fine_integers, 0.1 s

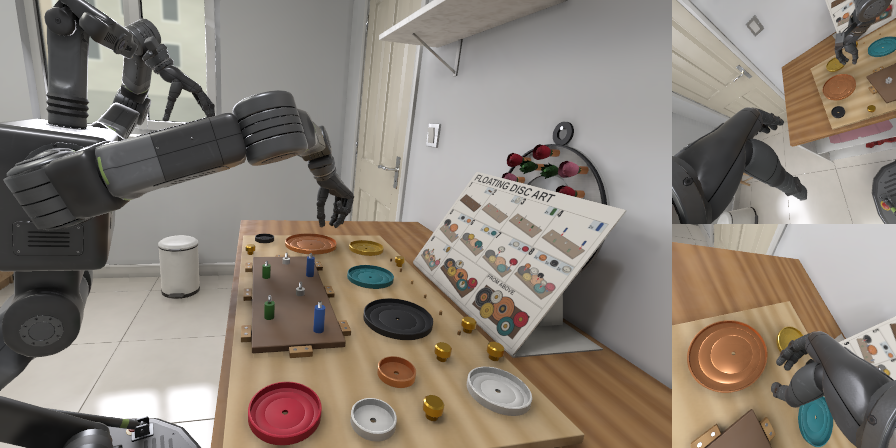R 588 -53 109, -12 -3 -99, 95 27 -13, 27, tips 15 26 124, 24 68 125, 6 68 125, -10 40 66, -22 39 60. L 281 250 347, 0 0 -100, -100 0 0, 96, tips 15 12 123, 21 -106 124, 4 -106 125, -13 -107 122, -28 -104 102. Base. Camera 158 -883 372, 46 84 -27, 89 -46 7
58767,-5286,10916,-18429,-24388,1530,2689,1494,2588,12433,2377,6754,12542,597,6800,12539,-988,4006,6571,-2161,3935,5953,28106,24989,34745,22205,-22203,61,9600,1508,1200,12309,2109,-10567,12423,398,-10621,12529,-1253,-10690,12154,-2814,-10439,10221,0,0,0

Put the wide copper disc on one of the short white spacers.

61524,-344,10766,-17727,-24921,1735,2733,1511,2568,12434,2375,6760,12540,594,6807,12536,-993,4002,6560,-2137,3917,5903,28126,24994,34737,22206,-22209,59,9600,1508,1199,12309,2109,-10565,12424,398,-10619,12530,-1253,-10689,12154,-2814,-10439,10221,4,2,1
